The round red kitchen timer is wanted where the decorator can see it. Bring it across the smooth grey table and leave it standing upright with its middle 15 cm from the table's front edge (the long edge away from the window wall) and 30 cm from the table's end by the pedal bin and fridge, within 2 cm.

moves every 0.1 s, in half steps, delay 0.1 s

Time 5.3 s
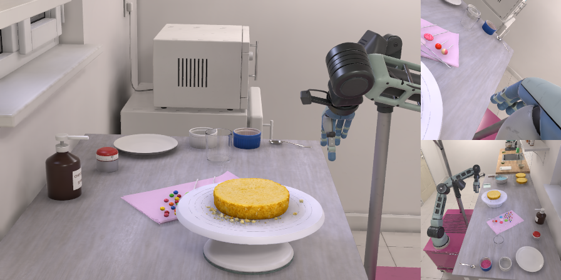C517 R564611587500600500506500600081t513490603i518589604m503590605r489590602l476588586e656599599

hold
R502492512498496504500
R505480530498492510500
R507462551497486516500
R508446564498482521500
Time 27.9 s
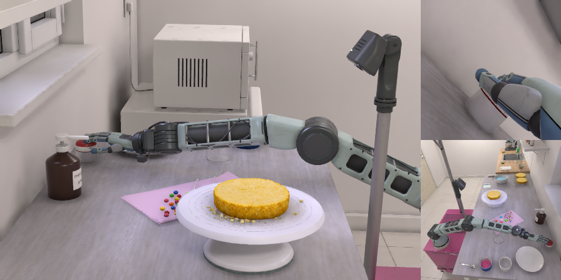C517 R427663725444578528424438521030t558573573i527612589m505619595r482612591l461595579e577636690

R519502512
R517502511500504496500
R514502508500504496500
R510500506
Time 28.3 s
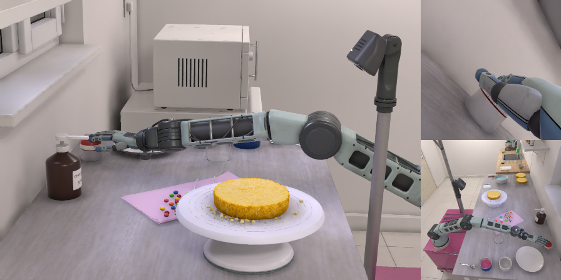C517 R430662727446579529424439523030t558573573i527612590m505619595r482612591l461595579e578633690

R507494503499502497500i497492505
R506486502
R504482502i498494504m500499500
R500480500497500501500i499497502m500501499
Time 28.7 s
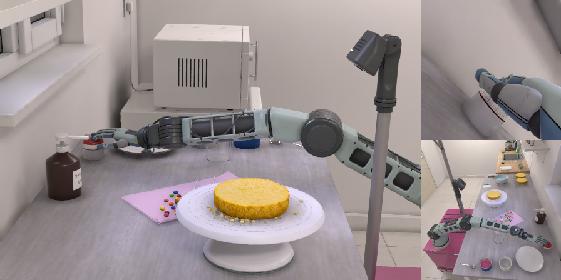C517 R431660728447580529423440524026t558573573i525606594m504617597r482612591l461595579e579632692

R489484500491504507500i500500501m500502498
R476490501485508515500i502505497
R470500500483508519500i502506496
R471504501483508519500
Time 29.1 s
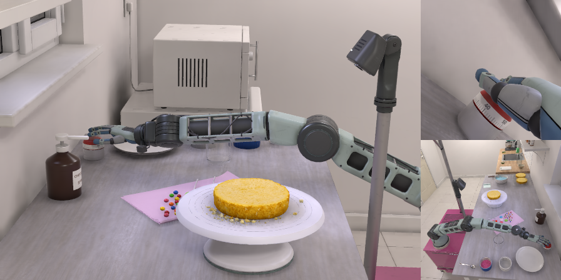C517 R426659728441577524430437533028t558573573i526609592m504619595r482612591l461595579e576639692

R485502500489506511500
R494498498
Ri500500499
hold
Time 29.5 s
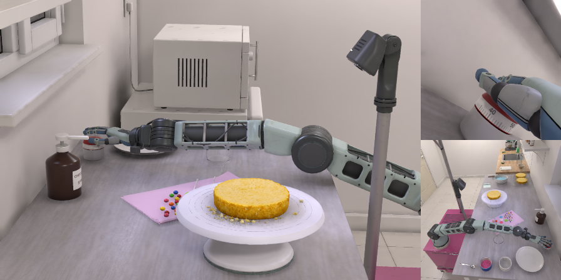C517 R423659728438576521434435538029t558573573i527611591m504619595r482612591l461595579e573644692

R503498499
R505504498499500497500
R507510499498500495500
R509510499498500495500
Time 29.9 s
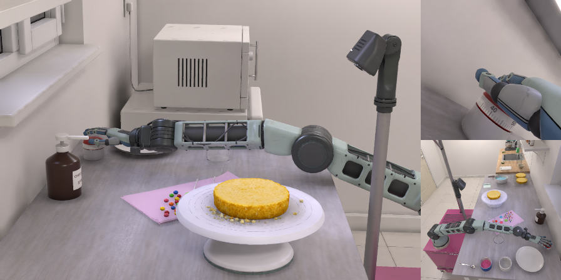C517 R424661728440577521433437539029t558573573i527611590m504619595r482612591l461595579e574644692

R508510497498500495500
R505508498
R503508497499500497500
R504504495
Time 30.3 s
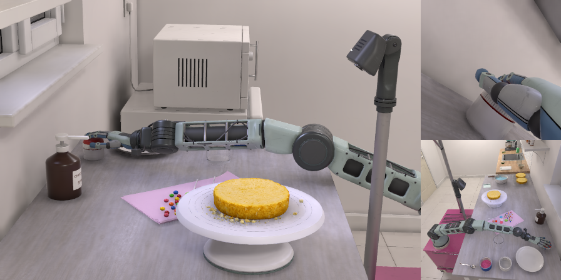C517 R425663728442579520431439539031t558573573i527612589m505621593r482613590l461595579e574643693

R508502492499500497500i500499502m500498502
R511500485499498497500i500498502
R515500480497498497500i500497503m500497503
R519498475496500494500i500496503
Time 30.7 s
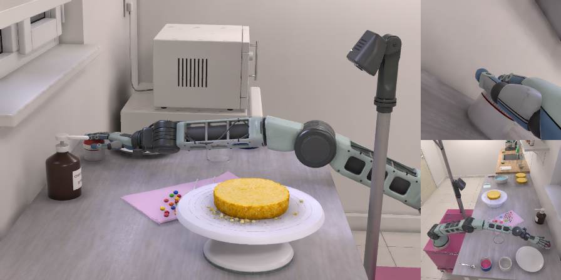C517 R427663726443580519430441540031t558573573i527614588m505620594r482613590l461595579e576638691

R521496472496500494500r501498502
R523496466496498494500i500496504m500497503
R525496465495498491500i500496503
R527494461495500491500i500495504r501498502
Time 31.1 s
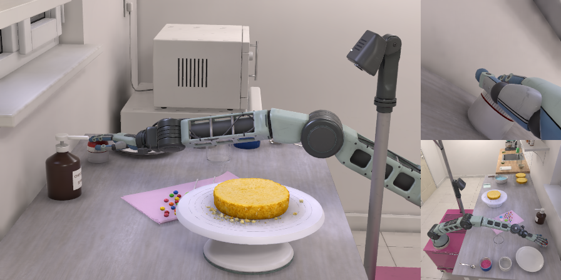C517 R431662720446583516427445541031t558573573i528613589m504621594r482613590l461595579e580630688

R527496461495500491500i499495503
R525496461495498491500m501497502
R526496463495500491500r501498502
R525496467494500493500i499496503
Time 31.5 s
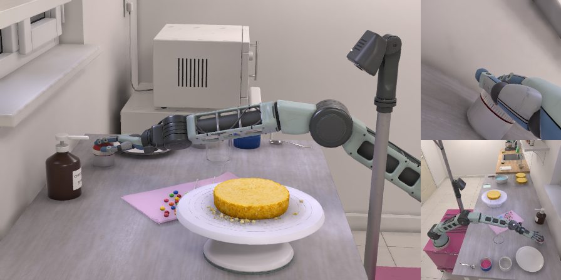C517 R437661712451586513424450543030t558573573i527611590m505620595r482613591l461595579e584622685

R521498470494500493500
R519498475496500494500
R516498478498498495500m500496502
R510500487r501498501
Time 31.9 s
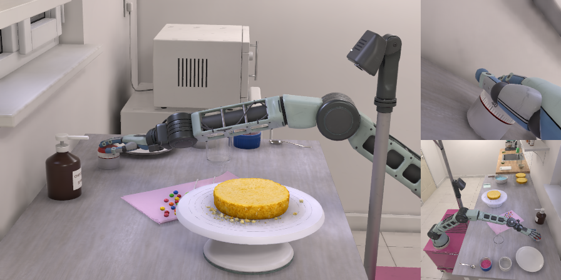C517 R441660707454588511423454543030t558573573i527611590m505620594r482612591l461595579e587617683

hold
Ri499498502
Rm500496503r501499500
R502500496m500496504
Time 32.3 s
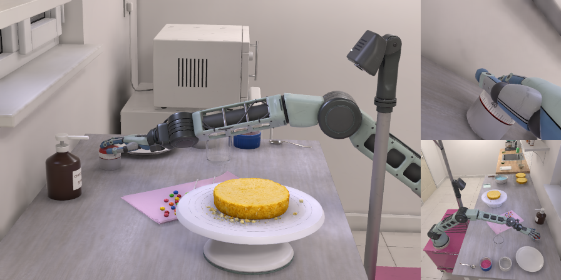C517 R441660706454588511422454543029t558573573i527611591m505620594r482611591l461595579e587617683

R502492496i499498502r501500500
R502482496498502499500m500495504
R500474496491504501500i500499501
R500470496483506504500i501501499r500501500
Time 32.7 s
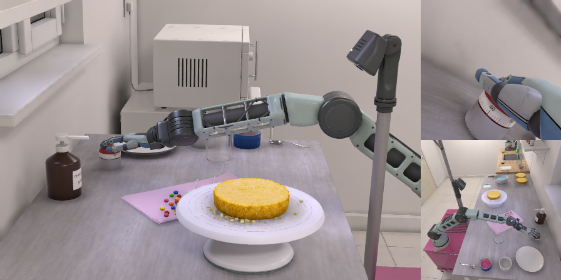C517 R441657706454588509423455546026t558573573i526609592m505616598r483611591l461595579e587617684

R501470498477510508500i501502498m500503498r499501500
R503466499473514508500
R504466506471514507500m500503498
R507470514470514509500i500501499
